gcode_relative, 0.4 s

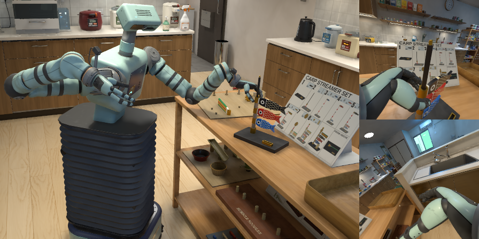R 296 -479 342, 72 57 -39, 53 -82 -21, 81, tips 13 -10 103, 18 89 104, 3 90 105. L 673 77 184, 52 -57 -63, -75 -66 -2, 27, tips 12 -19 105, 20 -59 105, 6 -59 106. Base. Camera 748 -1523 732, -24 89 -39, 96 27 3

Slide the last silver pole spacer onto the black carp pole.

T2 G91 G1 X-20.5 Y23.5 Z19.0 A0.0 B0.0 C0.0 S31.6
T2 M100 (index) 0.0 -1.0 0.0
T2 M100 (middle) -0.2 -0.9 0.0
